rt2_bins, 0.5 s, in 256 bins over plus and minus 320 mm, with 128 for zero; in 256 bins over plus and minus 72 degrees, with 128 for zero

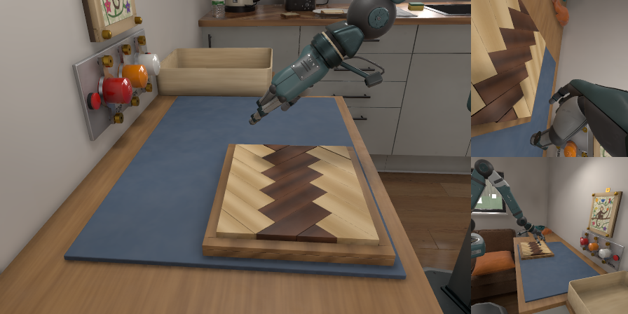R 531 -164 121, 23 -59 -77, 91 41 -4, 48, tips 15 4 124, 15 89 125, 6 43 72. Base. Camera 773 446 382, -24 -85 -48, -96 28 -2

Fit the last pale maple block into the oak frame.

0 126 129 132 129 130 128 130 128 128 128 128 128 128 128 128 128 128 128 128
